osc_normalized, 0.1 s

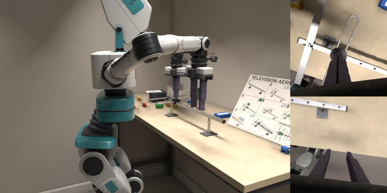R 400 -299 181, 0 0 -100, 35 -94 0, 46. L 385 133 136, 0 0 -100, 77 -63 0, 2. Base. Camera 119 -1351 452, 5 98 -21, 100 -6 -1

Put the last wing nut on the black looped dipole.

[0.000, 0.000, 0.000, 0.000, 0.000, 0.000, 0.28, -0.001, 0.000, -0.005, 0.000, -0.001, -0.166, 1.00, 0.000, 0.000, 0.000]
